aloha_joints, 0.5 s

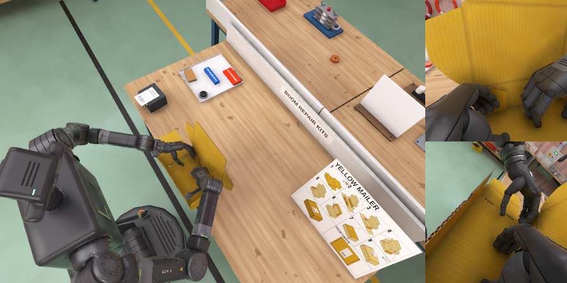R joints 39 18 -56 80 68 -64 -48, 427 3 817, 1 0 -100, 3 100 0, 57, tips 16 8 124, 21 81 124, 4 80 124, -13 82 122, -27 84 109. L joints 6 40 -38 106 18 -25 63, 433 122 841, 21 -61 -77, -97 -5 -23, 46, tips 15 -16 125, 21 -77 125, 4 -77 125, -12 -78 122, -27 -80 109. Torso joints 376. Base. Camera 243 -389 2060, 26 39 -89, 85 -53 1
[0.111, 0.699, -0.663, 1.842, 0.312, -0.428, 1.093, 0.48, 0.015, -0.016, 0.125, 0.021, -0.077, 0.125, 0.004, -0.077, 0.125, -0.012, -0.078, 0.122, -0.027, -0.080, 0.109, 0.682, 0.321, -0.971, 1.394, 1.181, -1.122, -0.844, 0.59, 0.016, 0.008, 0.124, 0.021, 0.081, 0.124, 0.004, 0.080, 0.124, -0.013, 0.082, 0.122, -0.027, 0.084, 0.109, 0.376, 0.000, 0.000, 0.000]

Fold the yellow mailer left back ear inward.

[0.223, 0.991, -0.802, 1.918, 0.677, -0.472, 1.038, 0.50, 0.015, -0.017, 0.125, 0.021, -0.077, 0.125, 0.004, -0.080, 0.125, -0.012, -0.078, 0.122, -0.027, -0.080, 0.109, 0.661, 0.321, -0.976, 1.366, 1.186, -1.102, -0.882, 0.44, 0.015, 0.016, 0.124, 0.021, 0.079, 0.125, 0.004, 0.079, 0.125, -0.013, 0.082, 0.122, -0.027, 0.085, 0.109, 0.376, 0.000, 0.000, 0.000]
